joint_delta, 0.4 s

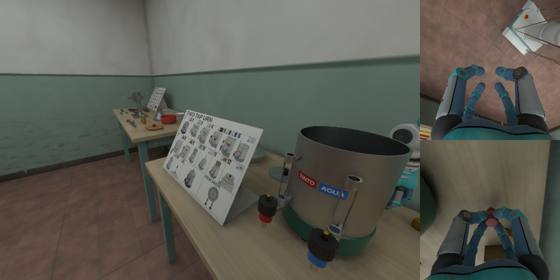R joints 19 94 -77 75 -59 36 -64, 217 -702 45, 0 1 -100, -83 -56 -1, 17, tips 0 -12 122, 16 0 122, 0 18 123, -14 0 123. L joints 61 88 -49 125 -80 92 -43, 354 354 332, 0 -1 -100, -10 -100 1, 30, tips 0 22 123, 22 0 123, 0 -22 123, -22 0 123. Torso joints 502. Base. Camera 156 -48 396, 80 -48 -35, -51 -86 0

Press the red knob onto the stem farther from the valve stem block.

R522608524593500547522485t500520487i472500481m500470480r530500479 L500500500500500500500501t500500500i500500500r500500500 B500500500
